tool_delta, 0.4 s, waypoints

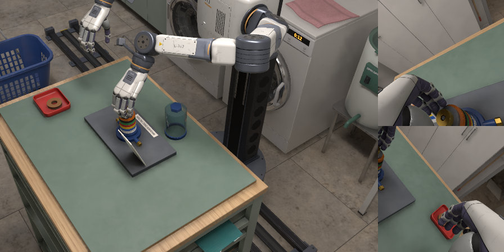R -287 909 1331, 0 100 0, -56 0 -83, 66, tips 15 6 124, 21 87 125, 4 88 126, -12 88 122, -28 90 109. L -171 968 1072, 0 100 0, 59 0 81, 35, tips 15 -22 124, 21 -72 125, 4 -72 125, -12 -72 122, -27 -74 109. Base. Camera 2024, 2 70 72, 100 -3 0

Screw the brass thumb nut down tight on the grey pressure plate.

R499501500501500501499t500500500i500500500m499500500r500500500l501500500 L500497500500499392501t500501500i500500500m500499500r500500500l500500500 B500499500
